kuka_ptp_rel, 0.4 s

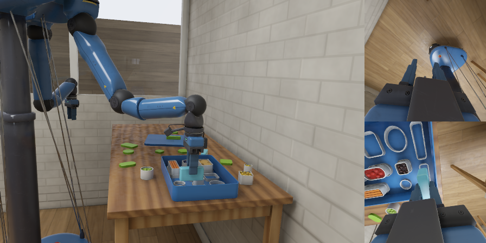R joints 79 31 68 0 -99 -42, 185 -744 101, -1 0 -100, -60 -80 1, 23. L joints 36 -5 119 0 -114 -36, 329 399 108, 0 0 -100, 0 -100 0, 42. Torso joints 788. Base. Camera -519 -1300 434, 74 64 -18, 66 -75 4

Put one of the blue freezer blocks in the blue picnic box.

R: PTP_REL {A1 0.63, A2 -0.32, A3 -5.03, A4 0.70, A5 5.20, A6 -0.03}
R: GRIP(0.2)
